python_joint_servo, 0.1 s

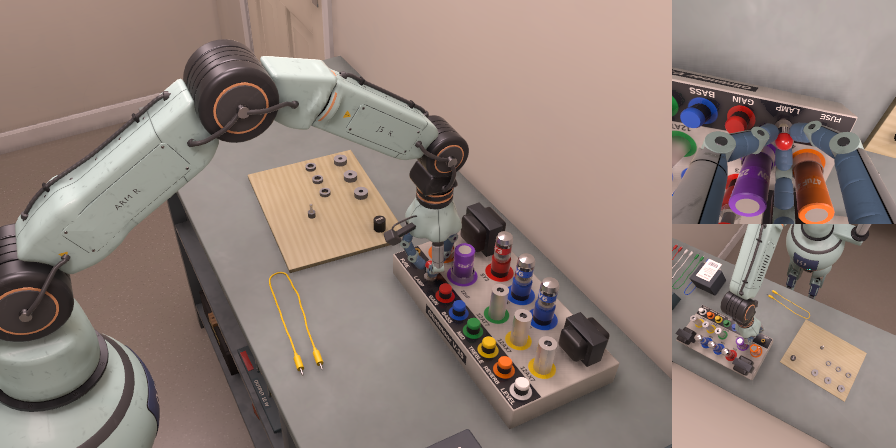R joints 5 46 75 1 53 -75, 603 -54 86, 0 0 -100, 35 94 0, 15, tips 0 -15 146, 13 7 146, -14 8 146. Torso joints 308. Base. Camera 84 -777 951, 32 68 -66, 89 -46 -4
arm.servo_j([0.088, 0.803, 1.309, 0.010, 0.932, -1.305])
arm.gripper.move(0.015)
arm.move_thumb(0.000, -0.015, 0.146)
arm.move_index(0.013, 0.007, 0.146)
arm.move_middle(-0.014, 0.008, 0.146)
torso.move(0.308)
base.move(0.000, 0.000, 0.000)

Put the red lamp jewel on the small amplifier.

arm.servo_j([0.088, 0.816, 1.312, 0.010, 0.916, -1.304])
arm.gripper.move(0.000)
arm.move_thumb(0.000, -0.007, 0.142)
arm.move_index(0.003, 0.002, 0.141)
arm.move_middle(-0.003, 0.002, 0.141)
